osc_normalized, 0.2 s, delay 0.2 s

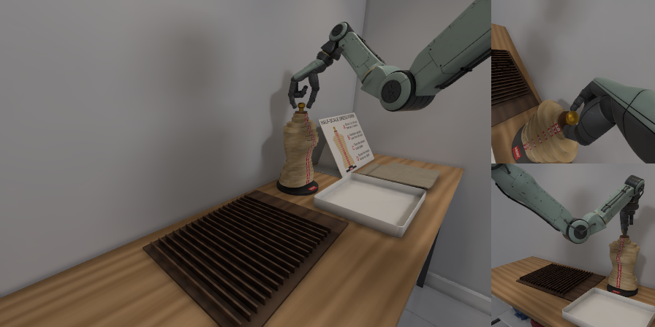R 647 -314 353, 0 0 -100, 94 34 0, 18, tips 18 31 148, 22 85 150, 9 53 90, -13 50 80. Camera 285 552 416, 57 -76 -31, -81 -59 -2

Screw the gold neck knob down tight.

[0.000, 0.001, 0.000, 0.000, 0.000, 0.000, 0.95, -0.009, 0.026, 0.002, 0.000, -0.024, 0.002, 0.000, 0.000, 0.000, 0.000, 0.000, 0.000]
